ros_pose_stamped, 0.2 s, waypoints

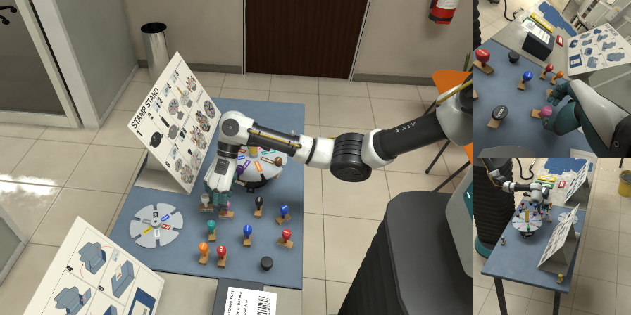R 503 -262 81, 0 0 -100, 23 97 0, 34, tips 15 22 125, 24 71 125, 6 71 125, -10 40 66, -22 39 60. Base. Camera 371 357 888, 11 -70 -71, -99 -14 -1
pose: {position: {x: 0.5032, y: -0.2624, z: 0.0808}, orientation: {x: 0.117, y: 0.993, z: -0.001, w: 0.000}}
gripper: {position: 0.0340}
thumb: {thumb_x: 0.0150, thumb_y: 0.0222, thumb_z: 0.1245}
index: {index_x: 0.0237, index_y: 0.0712, index_z: 0.1252}
middle: {middle_x: 0.0059, middle_y: 0.0711, middle_z: 0.1250}
ring: {ring_x: -0.0100, ring_y: 0.0401, ring_z: 0.0657}
little: {little_x: -0.0217, little_y: 0.0389, little_z: 0.0595}
base: {forward: 0.0000, left: 0.0000, turn_left: 0.000}

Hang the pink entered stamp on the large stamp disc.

pose: {position: {x: 0.5032, y: -0.2624, z: 0.0628}, orientation: {x: 0.117, y: 0.993, z: -0.002, w: 0.001}}
gripper: {position: 0.0145}
thumb: {thumb_x: 0.0156, thumb_y: 0.0338, thumb_z: 0.1229}
index: {index_x: 0.0232, index_y: 0.0641, index_z: 0.1247}
middle: {middle_x: 0.0059, middle_y: 0.0636, middle_z: 0.1241}
ring: {ring_x: -0.0100, ring_y: 0.0400, ring_z: 0.0657}
little: {little_x: -0.0210, little_y: 0.0389, little_z: 0.0586}
base: {forward: 0.0002, left: 0.0005, turn_left: 0.000}
